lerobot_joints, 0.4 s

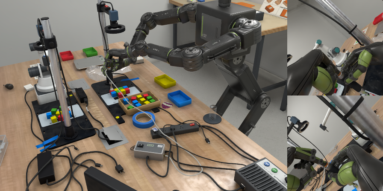R joints 69 54 -106 86 99 36 70, 615 -211 149, 47 88 -1, 88 -47 4, 18, tips 15 28 125, 21 61 125, 5 60 126, -12 59 122, -28 57 109. L joints 77 0 -87 71 21 -35 50, 614 -200 185, 50 -25 -83, -54 66 -52, 0, tips 21 -44 80, 17 -48 125, 6 -44 74, -10 -40 66, -22 -39 60. Torso joints 428. Base. Camera 1064 1195 846, -36 -78 -51, -89 44 -5
{"right_j1.pos": 68.7, "right_j2.pos": 54.2, "right_j3.pos": -105.8, "right_j4.pos": 86.3, "right_j5.pos": 99.1, "right_j6.pos": 36.1, "right_j7.pos": 69.9, "right_grip.pos": 18, "right_thumb_x.pos": 15.4, "right_thumb_y.pos": 28.0, "right_thumb_z.pos": 124.6, "right_index_x.pos": 21.2, "right_index_y.pos": 61.1, "right_index_z.pos": 125.4, "right_middle_x.pos": 4.7, "right_middle_y.pos": 60.3, "right_middle_z.pos": 125.5, "right_ring_x.pos": -12.1, "right_ring_y.pos": 59.5, "right_ring_z.pos": 121.7, "right_little_x.pos": -28.0, "right_little_y.pos": 56.9, "right_little_z.pos": 109.4, "left_j1.pos": 77.3, "left_j2.pos": 0.1, "left_j3.pos": -87.0, "left_j4.pos": 70.5, "left_j5.pos": 21.1, "left_j6.pos": -35.2, "left_j7.pos": 50.3, "left_grip.pos": 0, "left_thumb_x.pos": 21.2, "left_thumb_y.pos": -44.0, "left_thumb_z.pos": 80.2, "left_index_x.pos": 17.2, "left_index_y.pos": -47.9, "left_index_z.pos": 124.5, "left_middle_x.pos": 5.8, "left_middle_y.pos": -43.7, "left_middle_z.pos": 74.2, "left_ring_x.pos": -10.3, "left_ring_y.pos": -40.2, "left_ring_z.pos": 66.3, "left_little_x.pos": -22.4, "left_little_y.pos": -39.0, "left_little_z.pos": 59.6, "t1.pos": 427.8, "forward.pos": 0.0, "left.pos": 0.0, "turn_left.pos": 0.0}

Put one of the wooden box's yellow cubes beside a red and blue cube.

{"right_j1.pos": 70.8, "right_j2.pos": 56.4, "right_j3.pos": -104.5, "right_j4.pos": 91.3, "right_j5.pos": 103.9, "right_j6.pos": 33.8, "right_j7.pos": 64.7, "right_grip.pos": 3, "right_thumb_x.pos": 14.8, "right_thumb_y.pos": 42.9, "right_thumb_z.pos": 120.6, "right_index_x.pos": 20.7, "right_index_y.pos": 55.9, "right_index_z.pos": 124.2, "right_middle_x.pos": 4.2, "right_middle_y.pos": 54.2, "right_middle_z.pos": 122.8, "right_ring_x.pos": -11.6, "right_ring_y.pos": 57.8, "right_ring_z.pos": 121.2, "right_little_x.pos": -27.9, "right_little_y.pos": 57.7, "right_little_z.pos": 109.4, "left_j1.pos": 82.1, "left_j2.pos": 1.9, "left_j3.pos": -87.4, "left_j4.pos": 74.2, "left_j5.pos": 26.0, "left_j6.pos": -37.7, "left_j7.pos": 50.0, "left_grip.pos": 0, "left_thumb_x.pos": 21.5, "left_thumb_y.pos": -44.4, "left_thumb_z.pos": 80.7, "left_index_x.pos": 16.7, "left_index_y.pos": -47.8, "left_index_z.pos": 124.6, "left_middle_x.pos": 5.8, "left_middle_y.pos": -43.7, "left_middle_z.pos": 74.1, "left_ring_x.pos": -10.3, "left_ring_y.pos": -40.2, "left_ring_z.pos": 66.2, "left_little_x.pos": -21.8, "left_little_y.pos": -38.3, "left_little_z.pos": 60.1, "t1.pos": 427.8, "forward.pos": 0.0, "left.pos": 0.0, "turn_left.pos": 0.0}
